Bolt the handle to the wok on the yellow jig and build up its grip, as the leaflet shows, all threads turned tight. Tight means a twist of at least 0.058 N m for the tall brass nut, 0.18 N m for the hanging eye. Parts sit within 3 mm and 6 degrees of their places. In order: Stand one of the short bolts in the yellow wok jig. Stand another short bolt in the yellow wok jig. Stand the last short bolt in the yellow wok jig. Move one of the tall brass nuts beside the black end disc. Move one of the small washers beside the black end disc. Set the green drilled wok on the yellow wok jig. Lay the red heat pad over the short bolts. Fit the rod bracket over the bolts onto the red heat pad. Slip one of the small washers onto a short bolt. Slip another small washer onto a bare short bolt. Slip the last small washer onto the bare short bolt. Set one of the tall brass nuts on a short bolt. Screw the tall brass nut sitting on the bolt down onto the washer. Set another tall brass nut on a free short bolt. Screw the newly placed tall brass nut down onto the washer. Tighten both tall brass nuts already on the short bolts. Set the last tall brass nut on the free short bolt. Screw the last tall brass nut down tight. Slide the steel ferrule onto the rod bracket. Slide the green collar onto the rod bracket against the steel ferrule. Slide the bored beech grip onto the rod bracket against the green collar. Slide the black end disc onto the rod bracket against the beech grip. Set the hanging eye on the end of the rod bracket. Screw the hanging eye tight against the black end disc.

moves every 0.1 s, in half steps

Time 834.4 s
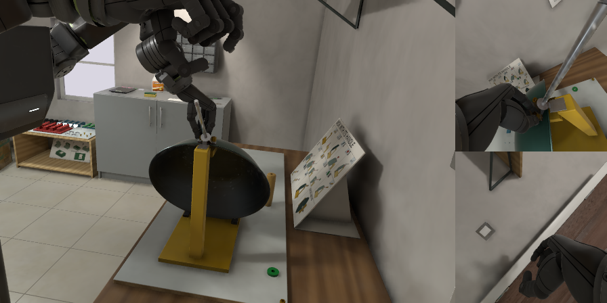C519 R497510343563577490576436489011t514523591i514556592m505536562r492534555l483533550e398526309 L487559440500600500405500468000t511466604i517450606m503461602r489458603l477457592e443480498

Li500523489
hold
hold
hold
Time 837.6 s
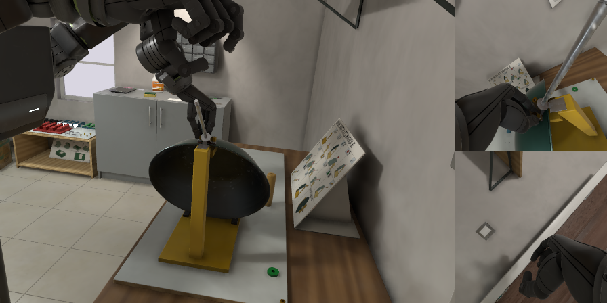C519 R497510343563577490576436489011t514523591i514556592m505536562r492534555l483533550e398526309 L487559440500600500405500468000t511466604i517451606m503461602r489458603l477457592e443480498

hold
hold
hold
hold
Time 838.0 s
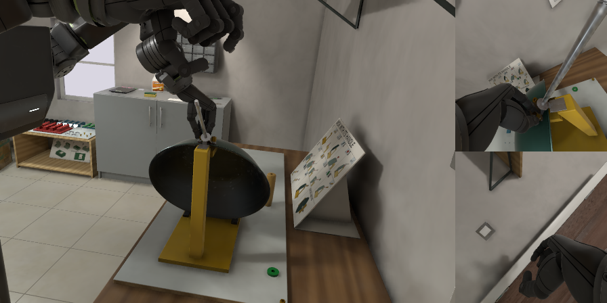C519 R497510343563577490576436489011t514523591i514556592m505536562r492534555l483533550e398526309 L487559440500600500405500468000t511466604i517451606m503461602r489458603l477457592e443480498

hold
hold
hold
hold
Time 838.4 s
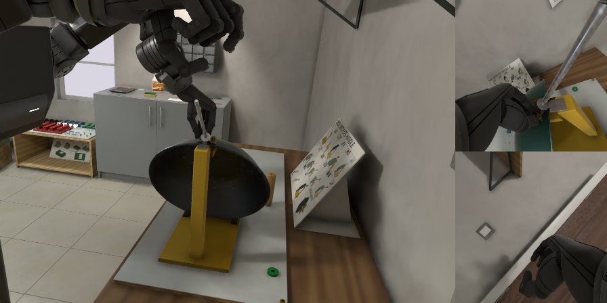C519 R497510343563577490576436489011t514523591i514556592m505536562r492534555l483533550e398526309 L487559440500600500405500468000t511466604i517451606m503461602r489458603l477457592e443480498

hold
hold
hold
hold
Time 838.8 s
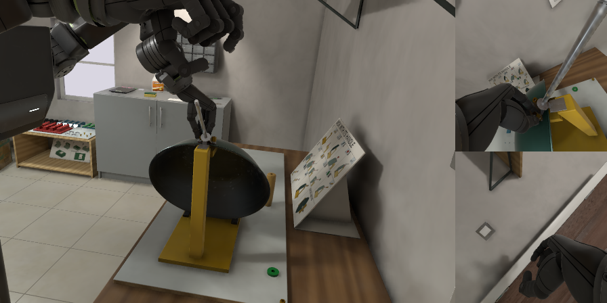C519 R497510343563577490576436489011t514523591i514556592m505536562r492534555l483533550e398526309 L487559440500600500405500468000t511466604i517451606m503461602r489458603l477457592e443480498

hold
Lt507473486i500524488
hold
hold
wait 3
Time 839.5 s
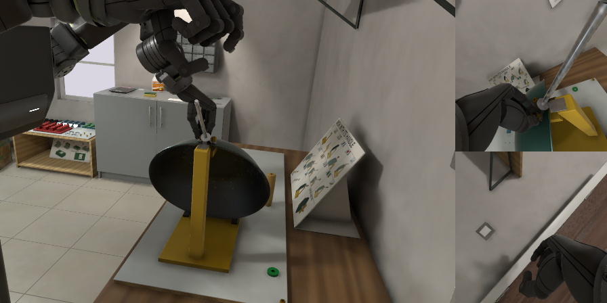C519 R497510343563577490576436489011t514523591i514556592m505536562r492534555l483533550e398526309 L487559441500600500405500468000t512466604i517451606m503461602r489458603l477457592e443480498

hold
hold
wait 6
L501498504500514500500
L501498504499526498500
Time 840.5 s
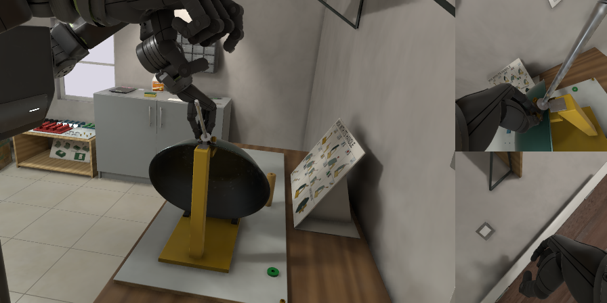C519 R497510343563577490576436489011t514523591i514556592m505536562r492534555l483533550e398526309 L487559441500600500405500470000t512466604i517451606m503461602r489458603l477457592e443480498

L501498504499524498500
hold
L501498504500506500500
hold
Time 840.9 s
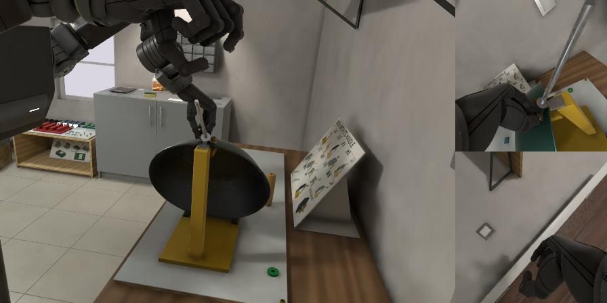C519 R497510343563577490576436489011t514523591i514556592m505536562r492534555l483533550e398526309 L487559441500600500402500480000t513467604i517451606m503462601r489458603l477457592e443480501

hold
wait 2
Lt504472486
hold
hold
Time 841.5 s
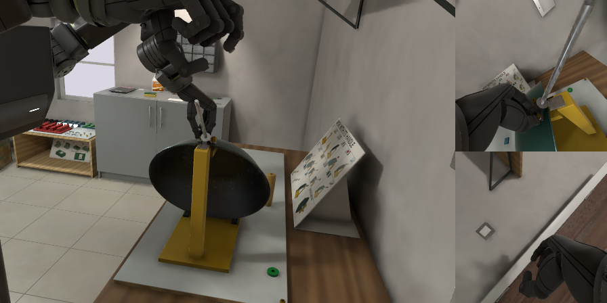C519 R497510343563577490576436489011t514523591i514556592m505536562r492534555l483533550e398526309 L487559441500600500402500480000t512467604i517451606m503462601r489458603l477457592e443480501

L499498503500508500500
L501498504500516500500
Le503514519
L501498504500510500500
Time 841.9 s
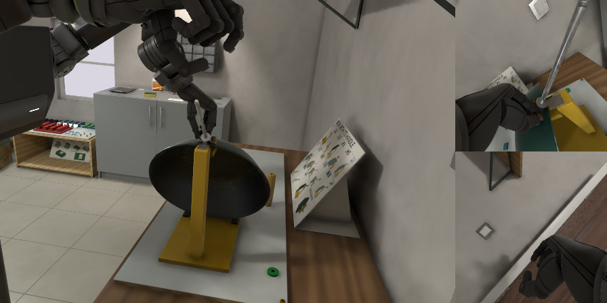C519 R497510343563577490576436489011t514523591i514556592m505536562r492534555l483533550e398526309 L487559441500600500401500487000t513467604i517451606m503462601r489458603l477457592e443481503

hold
hold
hold
L499500503499508498500
L499500503499514498500e503514519
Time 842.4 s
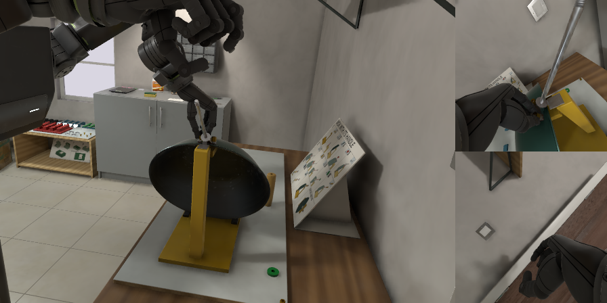C519 R497510343563577490576436489011t514523591i514556592m505536562r492534555l483533550e398526309 L487559441500600501401500489000t513467604i517451606m503462601r489458603l477457592e443482504

L501498504500514500500
hold
hold
hold
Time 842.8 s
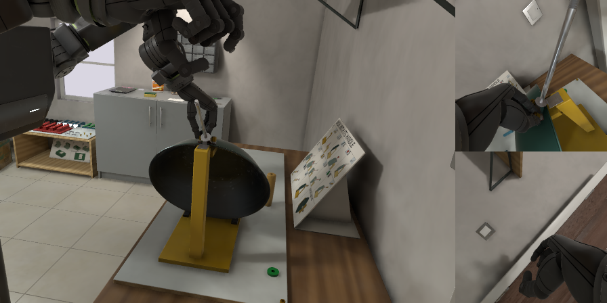C519 R497510343563577490576436489011t514523591i514556592m505536562r492534555l483533550e398526309 L487559441500600501400500495000t513467604i517451606m503462601r489458603l477457592e444484506

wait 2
Lt497503499i500496500
Lt497510499i500494500
Lt498509498i499494500
Lt499510497
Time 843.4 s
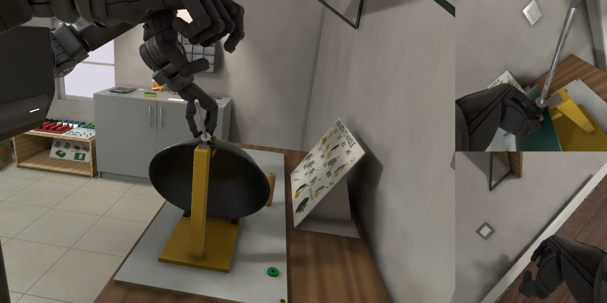C519 R497510343563577490576436489011t514523591i514556592m505536562r492534555l483533550e398526309 L487559441500600501400500495007t511474603i516446606m504462601r489458603l477457592e443484507

L497500502t499504500i501501500
Lt499499501
Li501503500
Lt499496501i501502500
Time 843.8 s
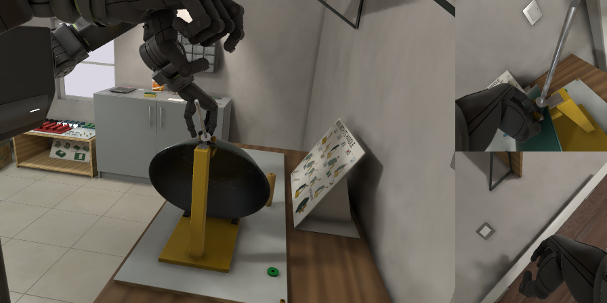C519 R497510343563577490576436489011t514523591i514556592m505536562r492534555l483533550e398526309 L487559441500600501400500495009t510476603i517447606m504462601r489458603l477457592e443484507

hold
hold
hold
hold
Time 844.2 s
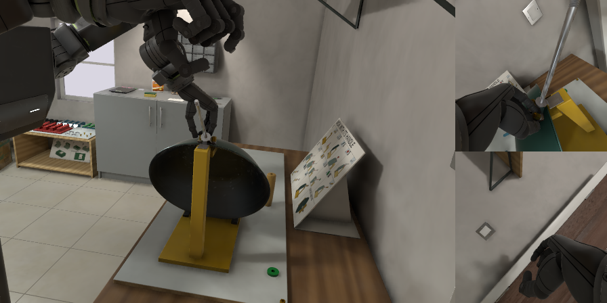C519 R497510343563577490576436489011t514523591i514556592m505536562r492534555l483533550e398526309 L487559441500600501400500495006t509474604i518448606m504462601r489458603l477457592e444484507

hold
hold
L498498501500484500500
L497498499499472498500
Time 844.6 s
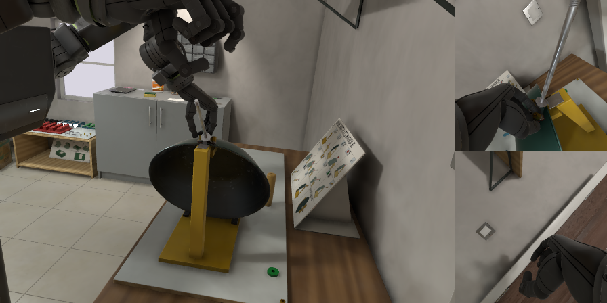C519 R497510343563577490576436489011t514523591i514556592m505536562r492534555l483533550e398526309 L487559441500600501400500493006t509474604i518448606m504462601r489458603l477457592e444484506

L497498499499472498500
L497498499500484500500
hold
hold
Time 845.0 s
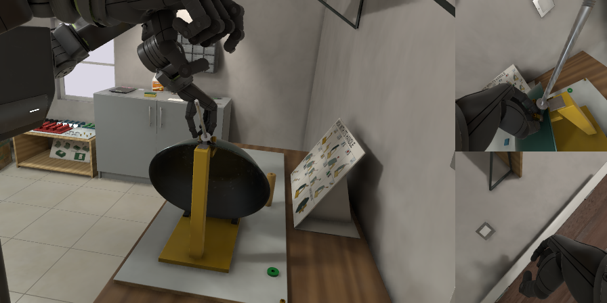C519 R497510343563577490576436489011t514523591i514556592m505536562r492534555l483533550e398526309 L487559441500600500402500481006t509474604i518448606m504462601r489458603l477457592e444483503

hold
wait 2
L497500502
L498500504
hold
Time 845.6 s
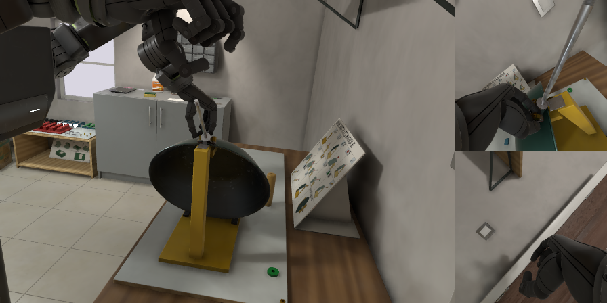C519 R497510343563577490576436489011t514523591i514556592m505536562r492534555l483533550e398526309 L487559441500600500402500481006t509474604i518448606m504462601r489458603l477457592e444483503

hold
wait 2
Lt503494500i500506499m500496504l500499500
hold
Li500506500
